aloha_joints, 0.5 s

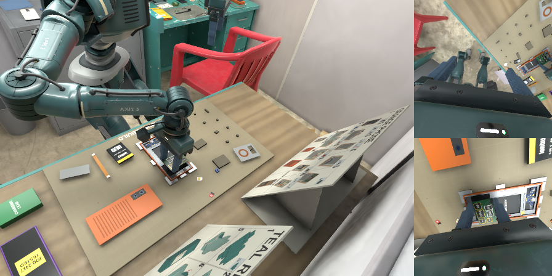R joints 59 75 -67 105 78 -91 150, 397 -418 42, -6 -9 -99, -85 52 1, 43. L joints 111 6 -86 83 -70 98 -101, 414 -48 273, 0 0 -100, 0 -100 0, 110. Torso joints 404. Base. Camera 543 -834 614, -9 69 -72, 96 25 12
[1.939, 0.098, -1.507, 1.440, -1.217, 1.712, -1.761, 1.00, 1.034, 1.313, -1.168, 1.826, 1.366, -1.585, 2.616, 0.39, 0.404, 0.000, 0.000, 0.000]

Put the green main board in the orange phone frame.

[1.940, 0.098, -1.507, 1.440, -1.217, 1.712, -1.761, 1.00, 1.022, 1.329, -1.168, 1.820, 1.363, -1.573, 2.652, 0.35, 0.404, 0.000, 0.000, 0.000]
